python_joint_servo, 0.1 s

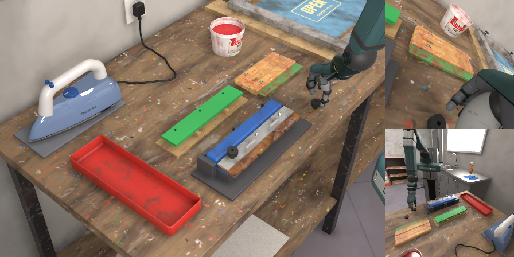R joints -7 54 110 -21 0, 598 85 40, 0 0 -100, 99 13 0, 26, tips 15 18 124, 15 75 126, 6 44 74. Torso joints 778. Base. Camera -442 640 955, 72 -14 -67, -20 -98 -1
arm.servo_j([-0.128, 0.948, 1.916, -0.367, 0.001])
arm.gripper.move(0.026)
arm.move_thumb(0.015, 0.018, 0.124)
arm.move_index(0.015, 0.075, 0.126)
arm.move_middle(0.006, 0.044, 0.074)
torso.move(0.778)
base.move(0.000, 0.000, 0.000)

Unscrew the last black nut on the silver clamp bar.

arm.servo_j([-0.137, 0.823, 1.977, -0.303, 0.001])
arm.gripper.move(0.025)
arm.move_thumb(0.015, 0.019, 0.124)
arm.move_index(0.015, 0.073, 0.126)
arm.move_middle(0.006, 0.043, 0.074)
